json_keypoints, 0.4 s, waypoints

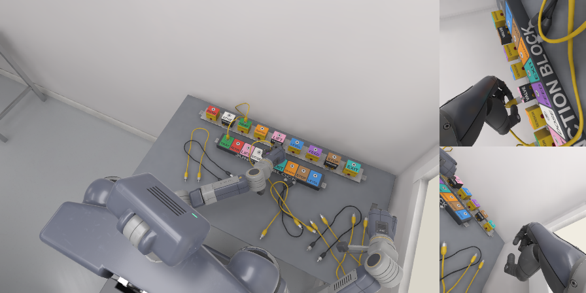R 433 -498 242, 38 -17 -91, 91 24 34, 11, tips 17 29 106, 17 66 108, 6 43 74, -10 40 66, -22 39 60. L 628 -86 95, 73 51 -45, -57 82 1, 3, tips 19 -33 106, 18 -57 108, 7 -45 63, -11 -44 55, -23 -42 50. Base. Camera -16 -199 1236, 42 24 -87, 45 -89 -3
{"right": {"points": [387.1, -478.3, 351.3, 419.2, -502.1, 237.1, 447.3, -494.6, 247.6], "thumb": [17.2, 28.6, 106.2], "index": [17.4, 65.5, 108.1], "middle": [6.2, 43.3, 74.0], "ring": [-9.8, 40.0, 65.8], "little": [-21.6, 38.8, 59.6]}, "left": {"points": [540.9, -147.4, 148.9, 621.9, -76.3, 95.0, 635.0, -95.0, 94.7], "thumb": [18.5, -33.4, 106.5], "index": [18.4, -57.3, 107.7], "middle": [6.6, -45.2, 62.5], "ring": [-10.6, -43.8, 55.1], "little": [-22.7, -41.6, 50.2]}, "base": [0.0, 0.0, 0.000]}

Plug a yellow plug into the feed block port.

{"right": {"points": [387.2, -478.4, 351.2, 419.2, -502.3, 237.0, 447.5, -494.7, 247.6], "thumb": [17.0, 27.6, 106.3], "index": [17.4, 65.0, 108.1], "middle": [6.2, 43.6, 74.0], "ring": [-9.9, 40.1, 65.7], "little": [-21.4, 38.7, 59.6]}, "left": {"points": [541.2, -149.4, 111.9, 623.6, -76.6, 62.7, 635.1, -93.0, 61.8], "thumb": [19.5, -43.1, 101.9], "index": [20.5, -47.1, 101.6], "middle": [6.6, -45.2, 62.6], "ring": [-10.7, -43.9, 55.0], "little": [-21.6, -42.3, 50.5]}, "base": [0.0, 0.1, 0.000]}
